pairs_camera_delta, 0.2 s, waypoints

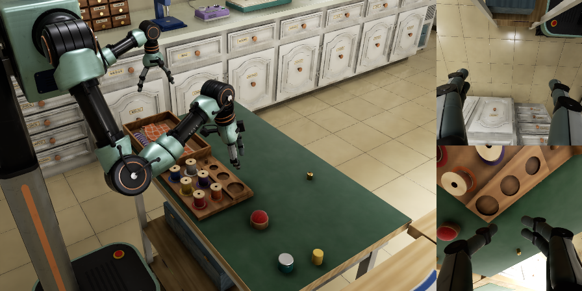R 58 39 1231, 26 74 62, 5 -65 76, 38, tips 0 -28 145, 12 27 147, -12 27 146. L -268 -263 1758, 2 83 56, -84 32 -44, 126, tips 0 75 145, 12 -74 147, -12 -74 146. Base. Camera 827, -2 -83 -56

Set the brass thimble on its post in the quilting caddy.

R: position x=+23 y=-3 z=+2 rotation rx=+1.3 ry=+5.8 rz=+5.6 grip=+1 thumb thumb_x=+0 thumb_y=+1 thumb_z=+0 index index_x=+0 index_y=+0 index_z=+0 middle middle_x=+0 middle_y=+0 middle_z=+0 | L: thumb thumb_x=+0 thumb_y=+0 thumb_z=+0 index index_x=+0 index_y=+0 index_z=+0 middle middle_x=+0 middle_y=+0 middle_z=+0 | base forward=+0 left=+0 turn_left=+0.0
